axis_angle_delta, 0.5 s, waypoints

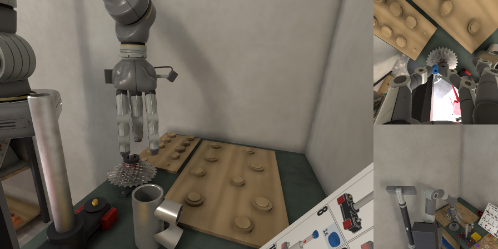R 361 -198 141, 0 0 -100, -17 -98 0, 12, tips 0 -20 176, 30 94 176, 0 16 178, -30 94 176. Camera 257 -679 320, 43 85 -31, 90 -44 4

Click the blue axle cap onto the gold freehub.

position: -2.3 -2.2 -1.6; rotation: -0.02 0.49 -0.87 1.1; gripper: 0.0; thumb: 0.0 0.8 -0.3; index: 0.0 0.0 0.0; middle: 0.0 -1.2 -0.4; ring: 0.0 0.0 0.0
